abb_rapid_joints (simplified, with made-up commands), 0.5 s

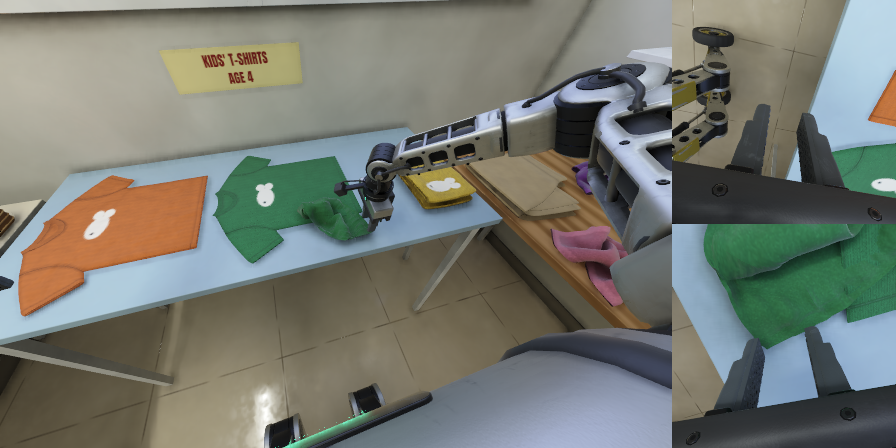R joints 93 42 -122 93 -97 56 -33, 487 -234 37, 14 -2 -99, 99 -4 14, 36. L joints 112 83 -100 118 -78 96 -56, 347 349 242, 0 -8 -100, 100 -3 0, 25. Torso joints 431. Base. Head -17 49. Camera 114 -23 502, 63 -19 -75, -30 -96 0
T_ROB_R: MoveAbsJ [93.2,41.8,-122.2,93.0,-97.3,56.2,-32.9], v10, fine, tool0;
T_ROB_R: g_MoveTo 35.9;
T_ROB_L: MoveAbsJ [112.1,82.7,-100.4,117.8,-78.1,96.1,-55.9], v10, fine, tool0;
T_ROB_L: g_MoveTo 24.7;
Set_torso [431.3];
Set_base [0.0,0.0,0.0];
Set_head [-17.2,48.8];

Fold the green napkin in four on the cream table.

T_ROB_R: MoveAbsJ [89.3,38.1,-119.7,82.0,-86.0,60.2,-46.3], v100, fine, tool0;
Set_base [0.2,0.0,0.0];
